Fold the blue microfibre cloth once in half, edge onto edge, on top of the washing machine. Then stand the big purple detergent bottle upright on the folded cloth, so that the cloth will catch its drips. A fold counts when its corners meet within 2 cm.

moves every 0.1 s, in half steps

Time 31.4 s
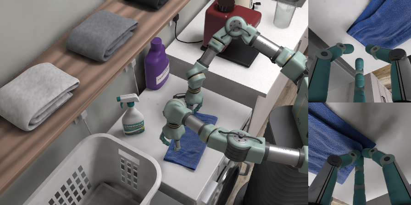C550 R535865540499600495532506594001t500494648i511508648m494503648e583762575 L508842476498600500563501578027t500521646i518489646m482489647e566781432

R502498499501500502500
hold
hold
hold
R504478496
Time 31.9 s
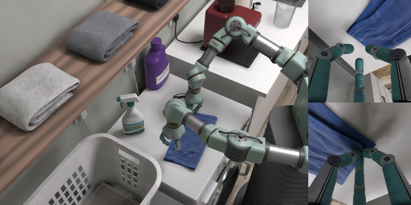C550 R535865541498600495532506594001t500494648i511508648m494503648e583762575 L508841476498600500563501578027t500521646i518489646m482489647e566781432

R505456493e508484503
R511432486e514466502
R518416478e518458500
R522410469e518452495
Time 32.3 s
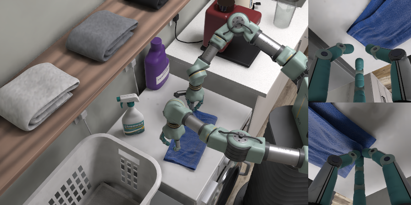C550 R536857539498600495532506594001t500494648i511508648m494503648e585757576 L508841476498600500563501578027t500521646i518489646m482489647e566781432

R524416463
R520432468
R512452476
R501480493
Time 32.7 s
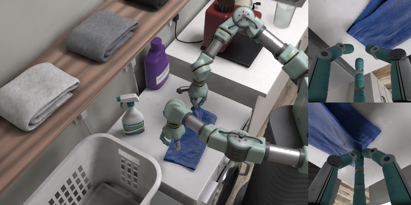C550 R538846534498600495532506594001t500494648i511508648m494503648e588750575 L508841476498600500563501578027t500521646i518489646m482489647e566781432

R488506508
R475536526
R468560534
R469576536
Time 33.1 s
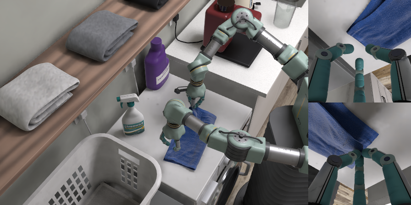C550 R535849537498600495532506594001t500494648i511508648m494503648e586753575 L508841476498600500563501578027t500521646i518489646m482489647e566781432

R475582531
R485576519
R492564511e474538484
R497540504
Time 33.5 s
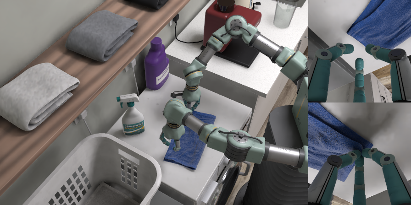C550 R532862541498600495532505594001t500494648i511508648m494503648e582761574 L508842476498600500563501578027t500521646i518489646m482489647e566781432

R500520500
hold
hold
hold
hold
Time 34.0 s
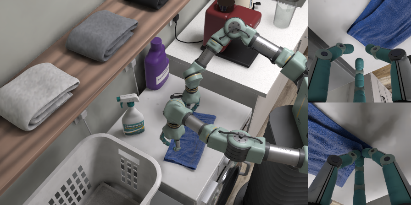C550 R531865542498600495532506594001t500494648i511508648m494503648e581762573 L508841476498600500563501578027t500521646i518489646m482489647e566781432

hold
Rt500514492i481487488m517491488
Rt500503496i491493493m506497494
Rt500489498i504501497m492505498
Rt500484499i509504498m486509499
Rt500484500i510505499m485511500
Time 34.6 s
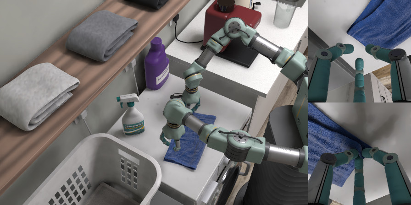C550 R531865541498600495532506594012t500485646i513508646m489505646e581762573 L508841476498600500563501578027t500521646i518489646m482489647e566781432

Rt500491501m490507501
Rt500498500i503502500m496503500
hold
R504484498t500501500i499500501m501499500
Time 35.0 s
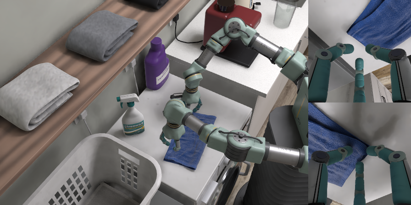C550 R531865541498600495532506594031t500477646i520512646m480512646e581762573 L508841476498600500563501578027t500521646i518489646m482489647e566781432

R502460499501500502500
R502428499
R505400497500500504500
R509388495500500504500
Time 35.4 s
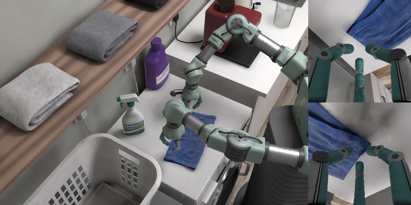C550 R531857542497600495532506595029t500477647i520512647m480511646e584757574 L508842476498600500563501578027t500521646i518489646m482489647e566781432

R512392494500500504500
R512414494500500504500
R509446495
hold
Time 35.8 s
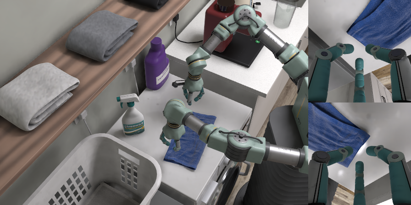C550 R533842541494600495532507594029t500477647i519512647m481511646e589748575 L508841476498600500563501578027t500521646i518489646m482489647e566781432

hold
hold
hold
R501476502502494504500t500497500i503501500m497502500 L516478487
